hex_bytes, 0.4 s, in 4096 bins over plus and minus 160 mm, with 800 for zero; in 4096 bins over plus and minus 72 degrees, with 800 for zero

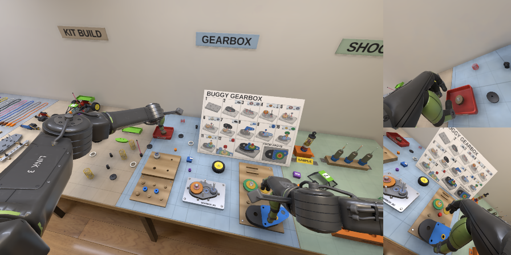R 235 509 240, 0 100 -1, 20 1 98, 84, tips 15 -3 125, 24 96 125, 6 97 125, -10 40 66, -21 39 60. L -154 547 656, -2 98 17, 19 17 -97, 12, tips 17 -28 106, 17 -66 108, 7 -44 74, -10 -40 66, -22 -39 59. Base. Camera 627, 0 65 76, 100 0 0

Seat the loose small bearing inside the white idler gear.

8008008008008008001F48008008008008008008008008008008008008008008007C0AB57357C07CB642DEB800800800800800800800800800800800800800800800800800800
